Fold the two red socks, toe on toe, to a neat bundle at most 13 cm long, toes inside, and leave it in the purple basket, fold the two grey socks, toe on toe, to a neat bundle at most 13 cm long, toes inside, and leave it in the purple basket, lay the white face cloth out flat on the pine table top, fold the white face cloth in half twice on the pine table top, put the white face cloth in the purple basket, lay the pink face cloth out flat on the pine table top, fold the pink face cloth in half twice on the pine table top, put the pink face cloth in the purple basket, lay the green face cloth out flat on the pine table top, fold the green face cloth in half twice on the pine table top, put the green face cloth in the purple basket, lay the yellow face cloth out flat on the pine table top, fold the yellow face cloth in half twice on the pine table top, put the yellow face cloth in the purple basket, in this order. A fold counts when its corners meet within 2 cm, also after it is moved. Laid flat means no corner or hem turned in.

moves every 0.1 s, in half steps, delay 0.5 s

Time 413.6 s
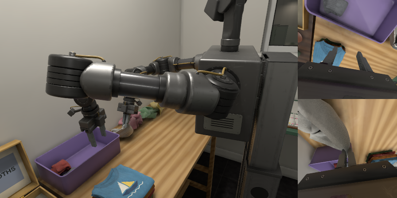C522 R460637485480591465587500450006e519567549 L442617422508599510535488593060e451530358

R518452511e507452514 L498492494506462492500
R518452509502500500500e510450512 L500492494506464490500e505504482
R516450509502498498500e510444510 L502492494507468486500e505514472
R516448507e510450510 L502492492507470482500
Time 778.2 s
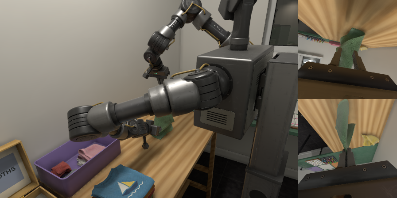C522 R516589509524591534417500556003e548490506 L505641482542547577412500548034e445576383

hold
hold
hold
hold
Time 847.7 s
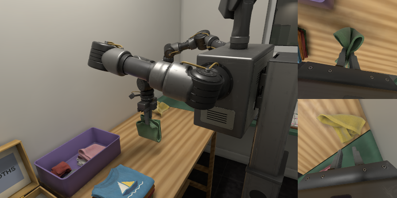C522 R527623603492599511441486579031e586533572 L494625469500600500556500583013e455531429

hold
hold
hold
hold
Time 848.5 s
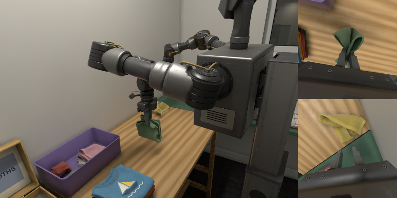C522 R527623603492599511441486579031e586533572 L494625469500600500556500583013e455531429

L446446498
L438440498e496444456
L430438499502500502500e502430452
L428446499e502444456
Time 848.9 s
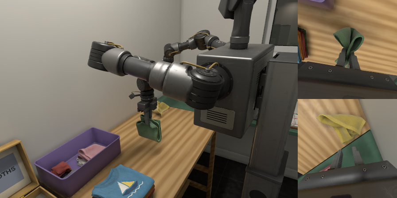C522 R527623603492599511441486579031e586533572 L494625469500600500556500583013e455531429

L424464495e494472458
L420482493500500502500e489492464
L416492493e489498468
L416494493
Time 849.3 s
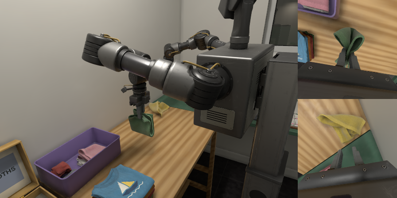C522 R527623603492599511441486579031e586533572 L483614469500600500555500583013e454523422

L416494495500500504500
L420496493
L426500495502500504500
L432506496
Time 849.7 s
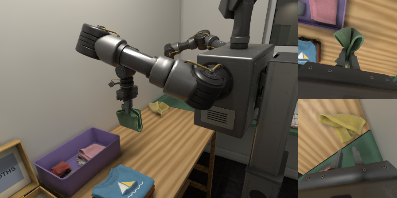C522 R527623603492599511441486579031e586533572 L468608468499600501556500583013e453516413

L436510496
L438514496
L446514496500500502500
L454518494
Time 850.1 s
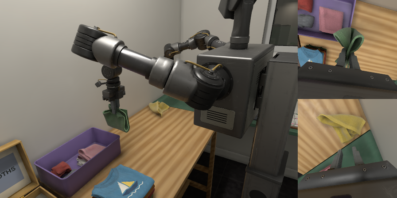C522 R527623603492599511441486579031e586533572 L452607467498600501556500583013e451517409

L468524493
L482530493502500502500
L490532494
L494528494
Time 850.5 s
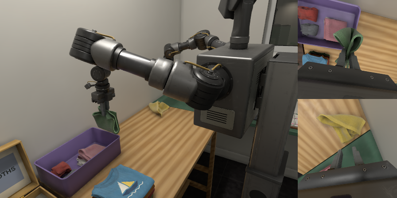C522 R527623603492599511441486579031e586533572 L439609466497600502556500583013e450519408

L496518496
hold
hold
hold
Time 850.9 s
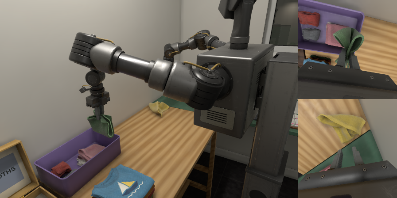C522 R527623603492599511441486579031e586533572 L433614465496600503556500583013e449522408

hold
hold
L498516496502500498500
L496532492506500496500
L492546488508500494500
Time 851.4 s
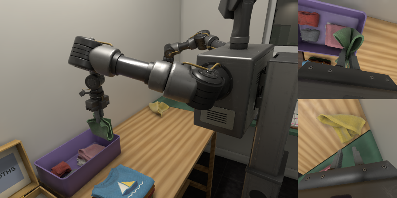C522 R527623603492599511441486579031e586533572 L433617465496600503556500583013e448525407

L491548486508500494500
L491542486510500492500
L493534486512500492500
L493528486514500491500
L493526484516500491500
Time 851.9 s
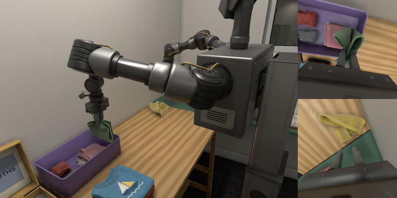C522 R527623603492599511441486579031e586533572 L432621464498600505556497583013e447527405

L491526484516500491500
L491526484514500491500
L489524482512500492500
L489524482512500492500
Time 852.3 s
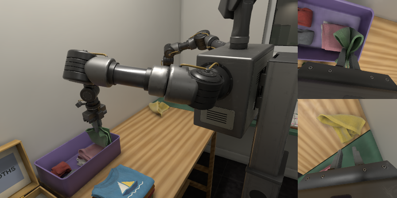C522 R527623603492599511441486579031e586533572 L430629461503599512556488582013e444534399

L489524480512502492500
L489524478510502492500
L487522478510500494500
L487524478510500494500
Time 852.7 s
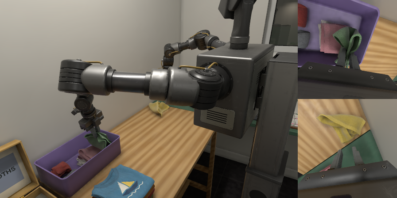C522 R527623603492599511441486579031e586533572 L428635458509597522555477580012e442540391

L487524480510500494500
L487526480508500494500
L487526480508500494500
L487526480508502494500
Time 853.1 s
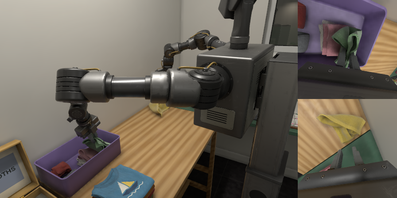C522 R527623603492599511441486579031e586533572 L426639454514595529554468578012e442544384

L487522482508500494500
L491516486506500496500
L496510492504500498500
hold
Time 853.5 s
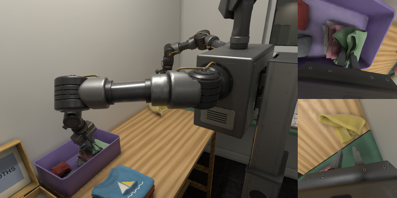C522 R527623603492599511441486579031e586533572 L423644450518592534553462576012e442549379

L500500500
hold
hold
L498500496500500500510
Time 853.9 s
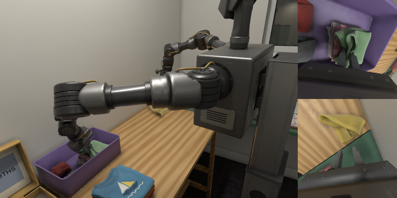C522 R527623603492599511441486579031e586533572 L421648446521590538552457574012e442553377

L498500494500500500514
L496498492
L494498492500500500518
L492498490
L492498490
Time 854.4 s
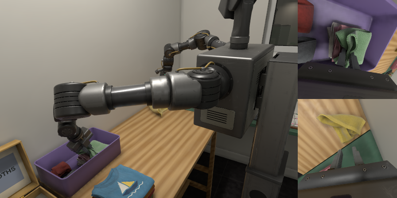C522 R527623603492599511441486579031e586533572 L421649446521590539552456573012e442553376

L492496488498500500500
L491494486496500502500
L489494484
L489494482496500504500
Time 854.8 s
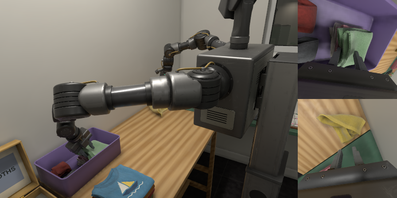C522 R527623603492599511441486579031e586533572 L420648445521590539552456574040e442553376

L489494482496500504500
L491492484496500504500
L491488486494500504500
L492480488490500506500
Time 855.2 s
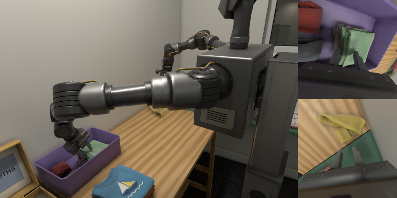C522 R527623603492599511441486579031e586533572 L418648442520591537552458574040e442552375

L492474492490500508500
L496468494488498508500
L502452500486494507500
L508438508484490507500e501448514
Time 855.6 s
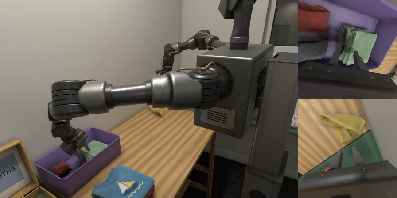C522 R527623603492599511441486579031e586533572 L416646439518592535553461575040e442551374

L511434514482488507500e503444524
L513440514482488507500
L510462508488492506500
hold
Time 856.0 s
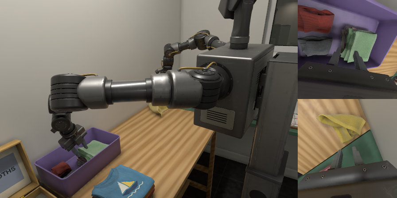C522 R527623603492599511441486579031e586533572 L415641437513595528554469578040e442546374

hold
L500502500500500498500
hold
hold
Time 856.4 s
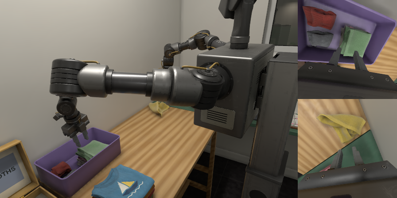C522 R527623603492599511441486579031e586533572 L417629440506598518549481585040e442537378

L500498500498486498500
L500498498496472496500
L500500498496464494500
L500500498496462494500
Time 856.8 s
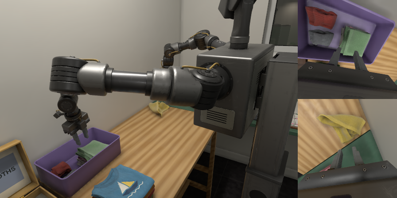C522 R527623603492599511441486579031e586533572 L417628439506598517548482586040e443535379

L502498500496464494500
L502498500496464494500
L502498500498464492500
L500498498496464492500
